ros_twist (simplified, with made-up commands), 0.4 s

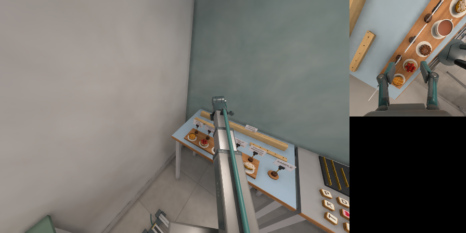R 702 -46 195, 4 -19 -98, -99 -15 -1, 60. Base. Camera 40 181 795, 78 10 -62, 13 -99 0

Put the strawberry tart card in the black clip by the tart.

twist: {linear: {x: -0.082, y: -0.053, z: 0.022}, angular: {x: -0.31, y: -0.19, z: 1.26}}
gripper: {position: 0.060}
cmd_vel: {linear: {x: 0.000, y: 0.000}, angular: {z: 0.000}}
